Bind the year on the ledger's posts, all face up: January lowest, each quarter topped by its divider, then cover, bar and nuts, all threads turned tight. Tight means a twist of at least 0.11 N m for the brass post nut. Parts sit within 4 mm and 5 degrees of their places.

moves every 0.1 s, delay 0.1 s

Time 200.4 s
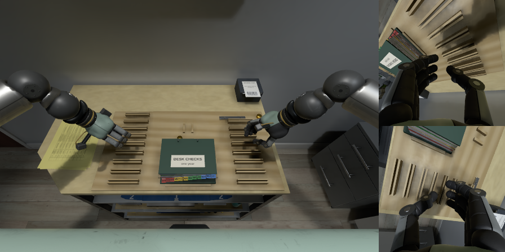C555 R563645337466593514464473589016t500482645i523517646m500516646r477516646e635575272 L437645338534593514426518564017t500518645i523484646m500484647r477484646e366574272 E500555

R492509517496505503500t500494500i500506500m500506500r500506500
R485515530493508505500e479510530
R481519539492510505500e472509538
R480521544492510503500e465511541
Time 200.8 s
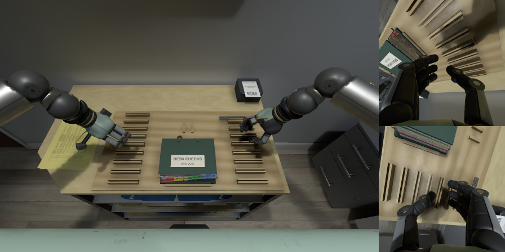C555 R558650347462592510474479594027t500477645i523522646m500522647r477521646e627579283 L437645338534593514426518564017t500518645i523484646m500484647r477484646e366574272 E500555

R482522543493510501500
R483522543494510498500
R483522544495509494500
R484522544497508490500
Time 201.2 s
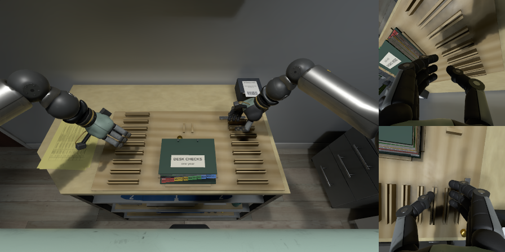C555 R552658364462592506487488598028t500476645i523523646m500522647r477522647e614582296 L437645338534593514426518564017t500518645i523484646m500484647r477484646e366574272 E500555

R486521543498508485500e432487542
R490514535498508481500e426480539
R494503521496506478500e421477530
R497498506496504481500e433481520
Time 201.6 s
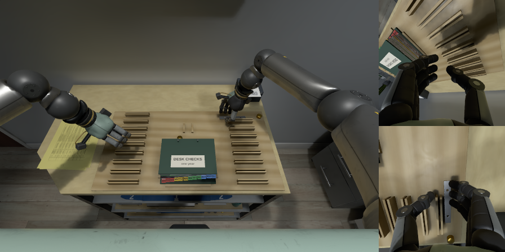C555 R546667382482598503497496600028t500476645i523523646m500522647r477522647e585577314 L437645338534593514426518564017t500518645i523484646m500484647r477484646e366574271 E500555

R500500501499502489500
R503503498
R503504497
hold
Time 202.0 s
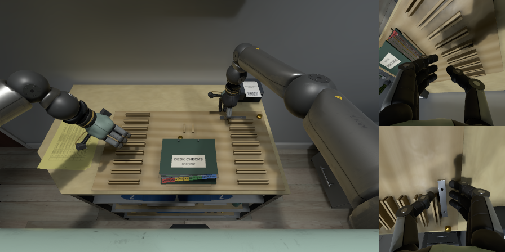C555 R546668384500600500500500600028t500476645i523523646m500522647r477522647e570573319 L438645338534593514426518564017t500518645i523484646m500484647r477484646e367574271 E500555

hold
hold
hold
hold
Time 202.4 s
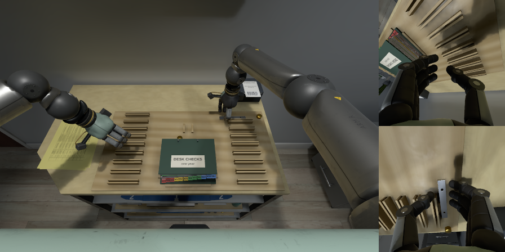C555 R546669384500600500500500600028t500476645i523523646m500522647r477522647e569573318 L438645338534593514426518564017t500518645i523484646m500484647r477484646e366574271 E500555

hold
hold
R503499497
R503499497
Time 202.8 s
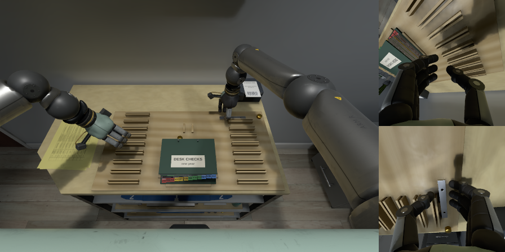C555 R546669384500600500500500600028t500476645i523523646m500522647r477522647e569573318 L438645338534593514426518564017t500518645i523484646m500484647r477484646e366574271 E500555

hold
hold
R502500497
R503502498499499500500
R503503498
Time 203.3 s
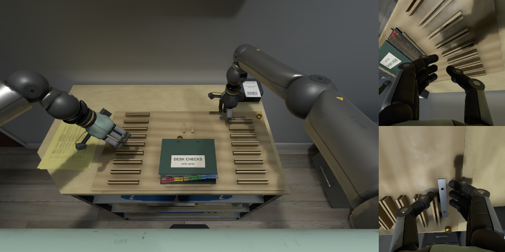C555 R547669384500600500500500600028t500476645i523523646m500522647r477522647e570574318 L438645338534593514426518564017t500518645i523484646m500484647r477484646e366574271 E500555

R502502498
R502503497
R501504497
R501504498
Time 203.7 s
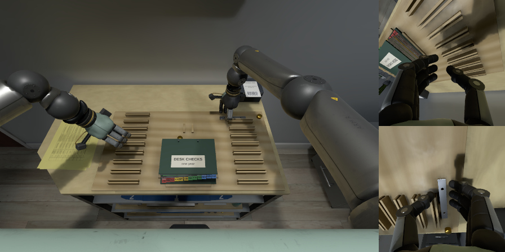C555 R547671384500600499499501600028t500476645i523523646m500522647r477522647e567574318 L438645338534593514426518564017t500518645i523484646m500484647r477484646e366574271 E500555

R501504498
R501504497
R501505497
R501505497
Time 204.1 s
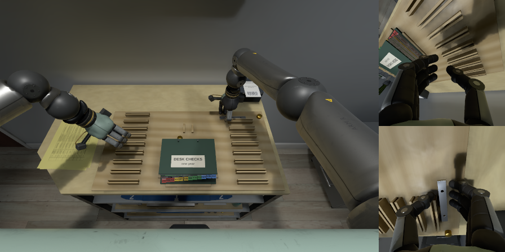C555 R547673384500600499499501600028t500476645i523523646m500522647r477522647e564575318 L438645338534593514426518564017t500518645i523484646m500484647r477484646e366574271 E500555

R501504497
R501504497
R501498497
hold
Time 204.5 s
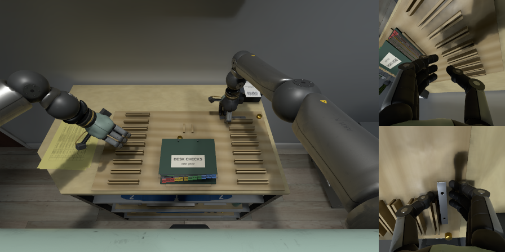C555 R547675384500600499499501600028t500476645i523523646m500522646r477522646e563576318 L438645338534593514426518564017t500518645i523484646m500484647r477484646e366574271 E500555

hold
hold
hold
hold
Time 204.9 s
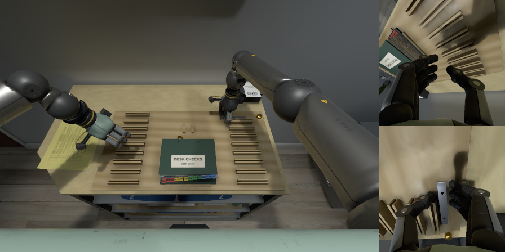C555 R547675384500600499499501600028t500476645i523523646m500522646r477522646e563576318 L438645338534593514426518564017t500518645i523484646m500484647r477484646e366574271 E500555

Rm500499500r500499500
Rt500504500i500496500m500496500r500496500
Rm500495500
R500498497t500504500i500496500r500496500
Rt500504500i500496500m500495500r500496500
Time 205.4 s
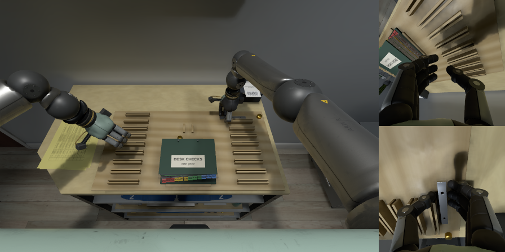C555 R547675384500600499499501600022t500479645i523519646m500519646r477519646e563576318 L438645338534593514426518564017t500518645i523484646m500484647r477484646e366574271 E500555

Rt500504500i500496500r500496500
Rt500501500i500499500m500499500r500499500
Rt500505498i500498499m500497499r500497499
Rt500510496i500496498m500495498r500495498
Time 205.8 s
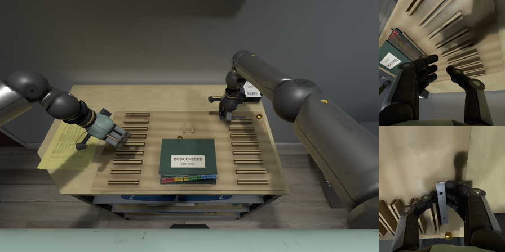C555 R547675384500600499499501600016t500482645i523516646m500515647r477516646e563576318 L438645338534593514426518564017t500518645i523484646m500484647r477484646e366574271 E500555

Rt500512495i500494498m500494498r500494498
Rt500506498i500497500m500496499r500496499
Rt500500501i500501501m500499500r500499500
Rt500498502i500501501
